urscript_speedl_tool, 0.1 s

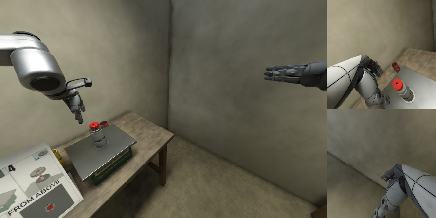R 376 75 394, -78 11 61, 62 13 77, 104, tips 9 -10 133, 25 112 135, 7 113 135, -11 113 131. L -349 247 389, -3 100 8, 55 8 -83, 65, tips 12 -10 134, 25 -93 135, 6 -91 135, -11 -91 132. Base. Camera 1304, 0 50 87, 100 0 0

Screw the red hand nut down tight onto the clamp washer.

speedl(in_tool([0.003, -0.009, 0.001, 0.00, 0.00, 0.00]), a=5) # right
rq_move(0) # right
set_thumb([0.000, 0.000, 0.000]) # right
set_index([0.000, 0.000, 0.000]) # right
set_middle([0.000, 0.000, 0.000]) # right
set_ring([0.000, 0.000, 0.000]) # right
speedl(in_tool([-0.158, 0.067, -0.122, 0.50, 0.24, 0.32]), a=5) # left
rq_move(93) # left
set_thumb([0.000, 0.000, 0.000]) # left
set_index([0.000, 0.000, 0.000]) # left
set_middle([0.000, 0.000, 0.000]) # left
set_ring([0.000, 0.000, 0.000]) # left
set_base([0.000, 0.000, 0.00])
